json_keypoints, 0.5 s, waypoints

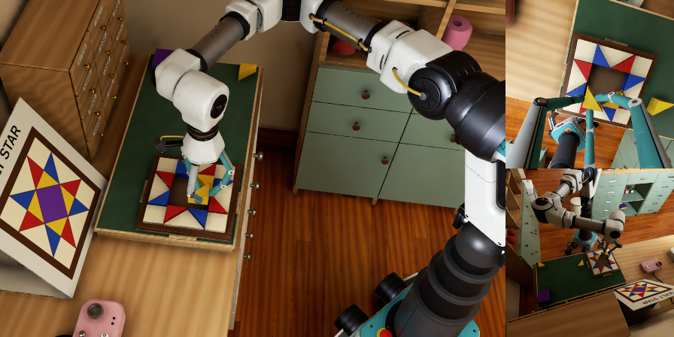R 408 -457 102, 0 0 -100, -87 -49 0, 22, tips 0 -17 199, 16 9 199, -15 9 199. Base. Camera 855 156 1165, -43 -44 -79, -77 63 6
{"arm": {"points": [407.4, -457.0, 221.6, 426.1, -446.4, 101.7, 389.6, -467.1, 101.6], "thumb": [0.0, -17.0, 199.1], "index": [15.5, 8.6, 199.1], "middle": [-15.0, 8.6, 198.9]}, "base": [0.0, 0.0, 0.000]}

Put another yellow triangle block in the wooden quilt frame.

{"arm": {"points": [408.4, -455.7, 194.0, 420.6, -448.8, 74.0, 396.9, -461.9, 73.9], "thumb": [0.0, -10.2, 196.8], "index": [6.2, 3.2, 196.1], "middle": [-5.2, 4.4, 196.0]}, "base": [0.0, 0.2, 0.000]}
